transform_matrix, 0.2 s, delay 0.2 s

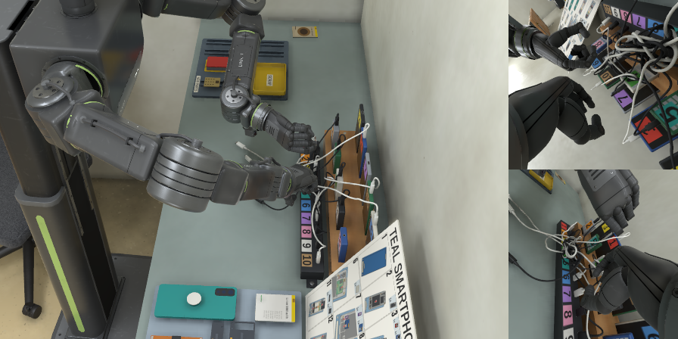R 499 -79 120, 21 12 -97, 48 85 21, 9, tips 15 24 90, 15 55 92, 5 37 62, -8 34 55, -18 33 50. L 527 32 191, 96 23 -14, -23 97 0, 6, tips 14 -26 90, 15 -53 92, 5 -37 62, -9 -34 55, -18 -32 50. Base. Camera 492 -991 1109, -7 70 -71, 99 11 0
right matrix: -0.853 0.478 0.207 0.499 0.507 0.853 0.120 -0.079 -0.119 0.208 -0.971 0.120; gripper: 0.009; thumb: 0.015 0.024 0.090; index: 0.015 0.055 0.092; middle: 0.005 0.037 0.062; ring: -0.008 0.034 0.055; little: -0.018 0.033 0.050
left matrix: -0.137 -0.231 0.963 0.527 -0.030 0.973 0.229 0.032 -0.990 0.002 -0.140 0.191; gripper: 0.006; thumb: 0.014 -0.026 0.090; index: 0.015 -0.053 0.092; middle: 0.005 -0.037 0.062; ring: -0.009 -0.034 0.055; little: -0.018 -0.032 0.050
base: 0.000 0.000 0.000

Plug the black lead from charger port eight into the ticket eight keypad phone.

right matrix: -0.788 0.608 -0.093 0.461 0.585 0.787 0.196 -0.050 0.192 0.100 -0.976 0.072; index: 0.014 0.055 0.092; middle: 0.005 0.037 0.063; little: -0.017 0.033 0.050
left matrix: -0.136 -0.231 0.963 0.527 -0.030 0.973 0.229 0.032 -0.990 0.002 -0.140 0.191; index: 0.015 -0.053 0.091; little: -0.018 -0.033 0.049
